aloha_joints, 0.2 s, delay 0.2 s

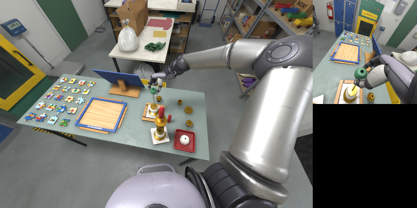R joints 134 25 25 95 16 -39 -51, 493 -24 249, -37 32 -87, 67 74 -1, 21, tips 12 14 105, 12 58 105, 5 37 56, -8 36 49. Torso joints 820. Base. Head -5 57. Camera 121 -8 680, 55 -5 -84, -9 -100 0
[2.332, 0.438, 0.430, 1.650, 0.284, -0.684, -0.897, 0.26, 0.012, 0.014, 0.105, 0.012, 0.058, 0.105, 0.005, 0.037, 0.056, -0.008, 0.036, 0.049, 0.820, 0.000, 0.000, 0.000, -0.091, 0.987]

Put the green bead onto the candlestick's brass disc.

[2.129, 0.463, 0.475, 1.623, 0.275, -0.571, -1.016, 0.07, 0.012, 0.020, 0.104, 0.014, 0.052, 0.104, 0.005, 0.037, 0.057, -0.008, 0.036, 0.049, 0.820, 0.000, 0.000, 0.000, -0.089, 0.985]
